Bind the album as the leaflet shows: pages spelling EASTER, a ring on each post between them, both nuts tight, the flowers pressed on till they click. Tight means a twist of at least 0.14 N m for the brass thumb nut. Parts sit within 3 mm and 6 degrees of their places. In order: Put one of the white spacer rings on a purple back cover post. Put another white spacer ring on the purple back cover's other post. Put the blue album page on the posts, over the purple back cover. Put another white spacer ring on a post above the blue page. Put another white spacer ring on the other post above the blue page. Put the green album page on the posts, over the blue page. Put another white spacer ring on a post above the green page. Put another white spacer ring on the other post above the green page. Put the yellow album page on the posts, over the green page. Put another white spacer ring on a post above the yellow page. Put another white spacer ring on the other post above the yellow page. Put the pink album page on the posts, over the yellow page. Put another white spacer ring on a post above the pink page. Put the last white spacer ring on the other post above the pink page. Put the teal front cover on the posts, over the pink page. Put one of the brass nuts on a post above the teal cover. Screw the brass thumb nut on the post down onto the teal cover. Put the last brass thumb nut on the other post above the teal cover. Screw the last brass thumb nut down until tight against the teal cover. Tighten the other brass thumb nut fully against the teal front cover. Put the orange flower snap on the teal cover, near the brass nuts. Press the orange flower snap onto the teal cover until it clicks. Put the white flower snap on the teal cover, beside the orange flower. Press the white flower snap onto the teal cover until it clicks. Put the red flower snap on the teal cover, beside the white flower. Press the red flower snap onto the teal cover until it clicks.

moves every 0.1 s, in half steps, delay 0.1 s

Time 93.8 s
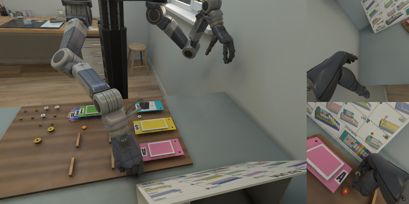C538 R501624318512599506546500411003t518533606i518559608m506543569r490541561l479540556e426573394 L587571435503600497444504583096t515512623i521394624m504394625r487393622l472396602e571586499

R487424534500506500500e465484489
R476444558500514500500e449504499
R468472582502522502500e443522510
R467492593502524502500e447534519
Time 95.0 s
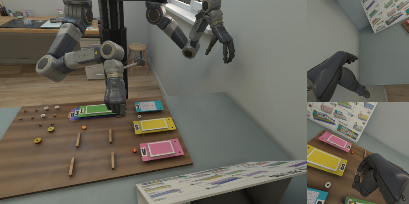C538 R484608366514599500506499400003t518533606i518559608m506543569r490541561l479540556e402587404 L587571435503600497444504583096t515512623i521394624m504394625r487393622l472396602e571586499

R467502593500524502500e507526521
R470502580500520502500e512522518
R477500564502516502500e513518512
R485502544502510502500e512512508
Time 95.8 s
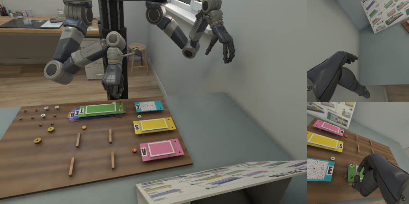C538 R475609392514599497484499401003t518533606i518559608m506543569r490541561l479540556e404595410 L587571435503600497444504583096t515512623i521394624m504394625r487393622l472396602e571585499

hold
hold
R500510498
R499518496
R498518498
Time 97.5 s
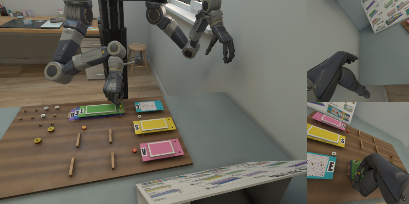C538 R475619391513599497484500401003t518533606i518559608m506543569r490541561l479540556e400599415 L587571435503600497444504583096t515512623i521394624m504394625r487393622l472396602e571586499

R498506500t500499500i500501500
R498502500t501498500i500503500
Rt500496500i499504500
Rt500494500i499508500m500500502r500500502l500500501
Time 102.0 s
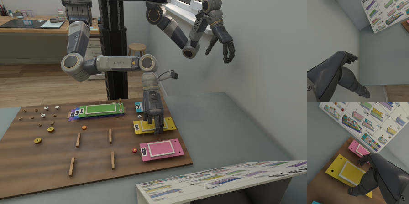C538 R516619363500600500523500403081t515500625i523595625m506596625r490540566l479540559e431580398 L587571435503600497444504583096t515512623i521394624m504394625r487393622l472396602e571586499

R496504501r500501500
hold
hold
Rt500503500i500496500m500496500
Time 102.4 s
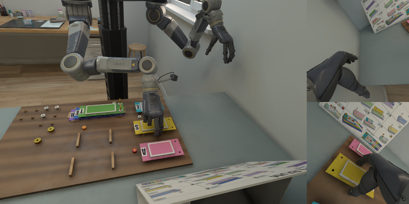C538 R516621363500600500523500403083t515498625i523595625m506596625r490540566l479540559e431580398 L587571435503600497444504583096t515512623i521394624m504394625r487393622l472396602e571586499

Rt500504500i500495500m500495500
Rt500504500m500495500
Rt500504500i500495500m500495500
Rt500504500i500495500m500495500
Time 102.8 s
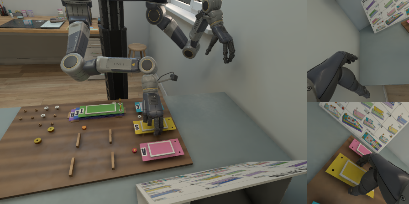C538 R516621363500600500523500403074t515502625i523591625m506591625r490540566l479540559e431580398 L587571435503600497444504583096t515512623i521394624m504394625r487393622l472396602e571586499

Ri500495500m500495500
Rt500499500i501500500m500495500
Rt500503500i500499500m500499500
Rt500505500i500499500r500500498l500500498
Rt500506500i500498500r500500497
Rm500498499l500500497
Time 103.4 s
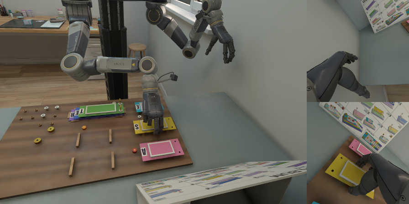C538 R516621363500600500523500403070t515503624i524588625m506588625r490540566l479540559e431580398 L587571435503600497444504583096t515512623i521394624m504394625r487393622l472396602e571586499

Ri500497500r500500497
Rm500497500l500500498
R498498500r500501498
R498492500
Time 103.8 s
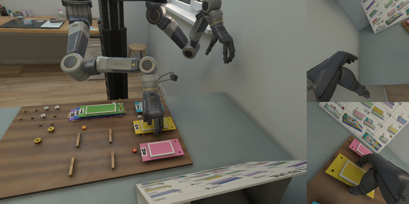C538 R516621363500600500523500403069t515504624i524587625m506588625r490540561l478540555e431580398 L587571435503600497444504583096t515512623i521394624m504394625r487393622l472396602e571586499

R498484500
R498472500
R495458503
R479448508
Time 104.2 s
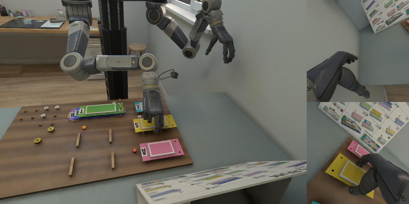C538 R516616363500600500523500403069t515503624i524587625m506588625r490541561l478540555e431579397 L587571435503600497444504583096t515512623i521394624m504394625r487393622l472396602e571586499

R457448511
R432464518e447500493
R413482525
R405494526500500502500
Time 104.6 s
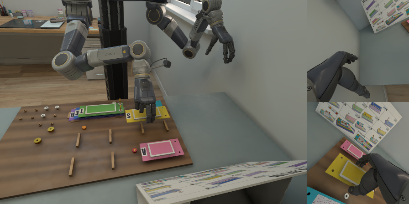C538 R505607366501600499523499403069t515503624i524587625m506588625r490541561l478540555e424578396 L587571435503600497444504583096t515512623i521394624m504394625r487393622l472396602e571586499

R403498527
R404500529e419524523
R406500528e418522530
R405500526e420522537
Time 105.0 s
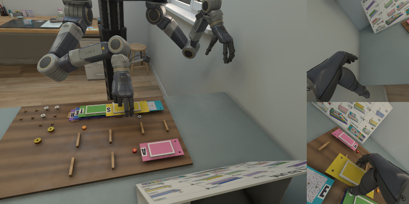C538 R484606372500600499523499403069t515503624i524587625m506588625r490541561l478540555e407583400 L587571435503600497444504583096t515512623i521394624m504394625r487393622l472396602e571586499

R405502526e421522543
R410502527e426520548
R418500526e433516551
R431498521e446510546
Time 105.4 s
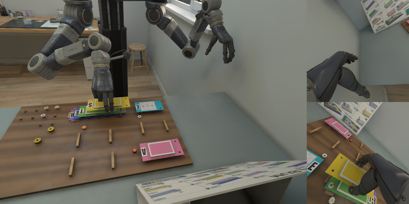C538 R465607378500600499523499403069t515503624i524587625m506587625r490541561l478540555e389588410 L587571435503600497444504583096t515512623i521394624m504394625r487393622l472396602e571586499

R446500516e459508539
R463500510e473504526
R477500507e483500516
R489500504
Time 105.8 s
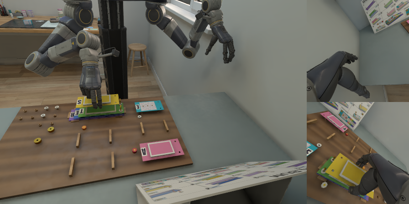C538 R454607380500600500523500403069t515503624i524587625m506588625r490541561l478540555e379591419 L587571435503600497444504583096t515512623i521394624m504394625r487393622l472396602e571586499

hold
R498498502
hold
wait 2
R515502501498502502500
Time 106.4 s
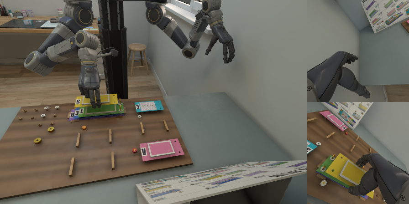C538 R453607381500600500523500403069t515503624i524587625m506588625r490541561l478540555e378591420 L587571435503600497444504583096t515512623i521394624m504394625r487393622l472396602e571586499

R529506502497502503500
R529510504
R522512506
R511510506
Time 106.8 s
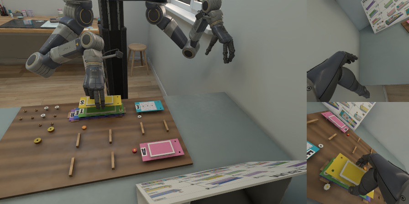C538 R458608381498600498523499403069t515503624i524587625m506588625r490541561l478540555e382591417 L587571435503600497444504583096t515512623i521394624m504394625r487393622l472396602e571586499

R503508503
R498506500
R498506500
R498504500
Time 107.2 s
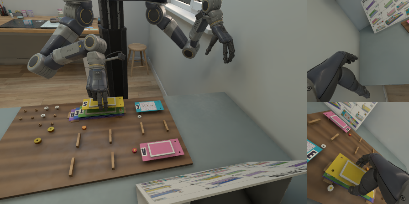C538 R460610381498600498523499403069t515503624i524587625m506588625r490541561l478540555e383592417 L587571435503600497444504583096t515512623i521394624m504394625r487393622l472396602e571586499

R498502498
R500500500
hold
R499500504
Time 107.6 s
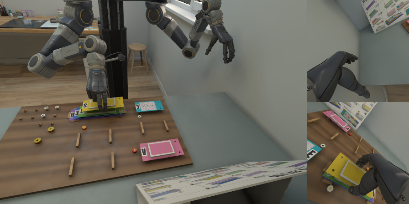C538 R460611381498600498523499403069t515503624i524587625m506588625r490541561l478540555e383592418 L587571435503600497444504583096t515512623i521394624m504394625r487393622l472396602e571586499

R497500507
hold
R498500500
hold
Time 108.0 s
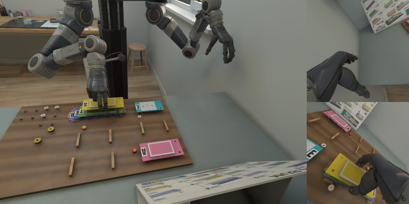C538 R459611382498600498523499403069t515503624i524587625m506588625r490541561l478540555e383592418 L587571435503600497444504583096t515512623i521394624m504394625r487393622l472396602e571586499

R500502500
hold
hold
hold
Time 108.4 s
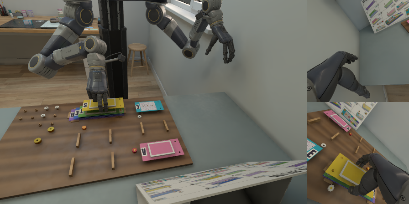C538 R460612381498600498523499403069t515503624i524587625m506588625r490541561l478540555e383592418 L587571435503600497444504583096t515512623i521394624m504394625r487393622l472396602e571586499

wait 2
R498502500
R496506501
R497508503t501505500
R498508502
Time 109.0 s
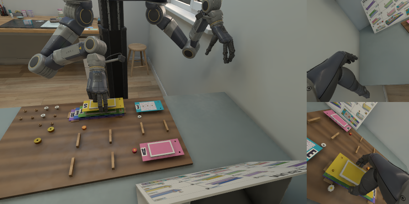C538 R459612381499600498523499403069t515503624i524587625m506588625r490541561l478540555e382593419 L587571435503600497444504583096t515512623i521394624m504394625r487393622l472396602e571586499

R498504500
R498502498
R500500500
R500500502
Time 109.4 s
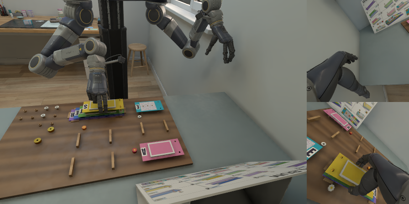C538 R459614381498600498523499403069t515503624i524587625m506587625r490541561l478540555e382593420 L587571435503600497444504583096t515512623i521394624m504394625r487393622l472396602e571586499

R501500504
R499502504
hold
R496500501
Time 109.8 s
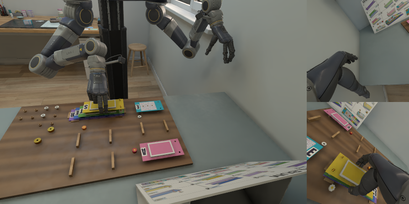C538 R459614381498600498523499403069t515503624i524587625m506587625r490541561l478540555e382593420 L587571435503600497444504583096t515512623i521394624m504394625r487393622l472396602e571586499

R498500500e497496497
R500502500e499496494
R500508500
R498512502
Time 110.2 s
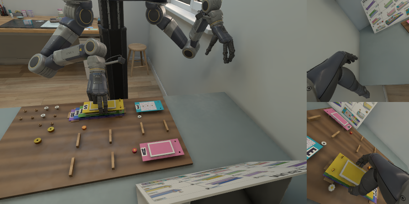C538 R459614381498600498523499403069t515503624i524587625m506587625r490541561l478540555e382593420 L587571435503600497444504583096t515512623i521394624m504394625r487393622l472396602e571586499

R498512502500502500500
R498512500t500504500i500498500m500498499
R498508502t500501500i500499500m500499500
Rt500499500i500501500m500501500
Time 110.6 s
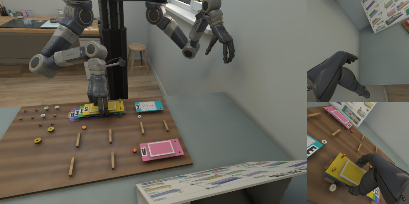C538 R459618381498600499522499402069t515503624i524587625m506587625r490541561l478540555e381594421 L587571435503600497444504583096t515512623i521394624m504394625r487393622l472396602e571586499

Rt500498500i500503500m500503500
Rt500497500i500504500m500504500
Rt500496500i500505500m500505500
Rt500496500i500506500m500505500r500500502l500500502
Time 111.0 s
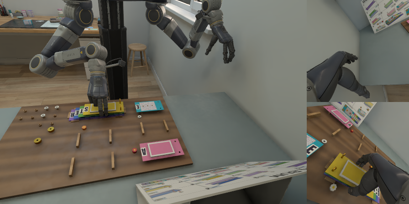C538 R459618381498600499522499402075t515501624i524591625m506591625r490541561l478540555e381594421 L587571435503600497444504583096t515512623i521394624m504394625r487393622l472396602e571586499

Rt500498500i500504500l501499502
Rm500502500l500499503
Rr500500502l500500502
Rl500500502
Rr500500502
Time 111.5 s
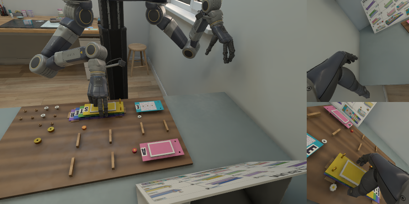C538 R459618381498600499522499402082t515498624i524595625m506595625r490541564l478539558e381594421 L587571435503600497444504583096t515512623i521394624m504394625r487393622l472396602e571586499

hold
Rr500499501
Rr500499501
R500498500
R500492500
R498482502
R498464502
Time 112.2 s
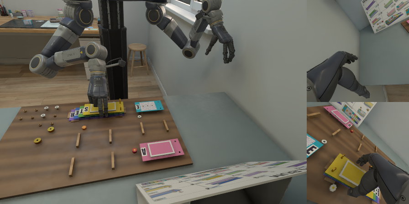C538 R459617381498600499522499402082t515498624i524595625m506595625r490540566l479539559e382594421 L587571435503600497444504583096t515512623i521394624m504394625r487393622l472396602e571586499

R498452502
R500462502
R500476500e503486483
R498488500
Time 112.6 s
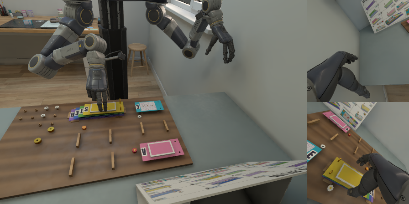C538 R459609381498600499522499402083t515498624i524595625m506595625r490540566l479539559e384592417 L587571435503600497444504583096t515512623i521394624m504394625r487393622l472396602e571586499

hold
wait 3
Ri499501500m500499500
Rt500498500i497503500m499486498
Rt500494500i494507500m499461482
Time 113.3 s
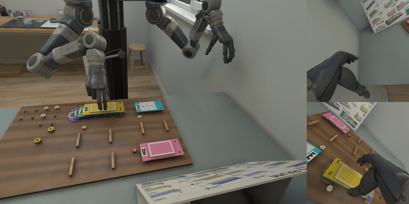C538 R459608381498600499522499402083t515498624i524596625m506595625r490540566l479539559e384591416 L587571435503600497444504583096t515512623i521394624m504394625r487393622l472396602e570585499

Rt500491500i493508499m499454463
Rt500492499i494506498m500468457
Ri498503499m500488470
Ri498501500m501496485
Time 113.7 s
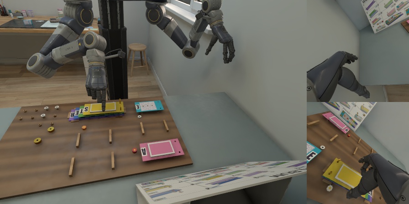C538 R459608381498600499522499402071t515489623i517604624m505547590r490540566l479539559e384591416 L587571435503600497444504583096t515512623i521394624m504394625r487393622l472396602e570585499

Ri499502499m501498495
Rm501499497
R494498501500502500500t500508501i500493501
R485498499500506498500t500512501i500484500
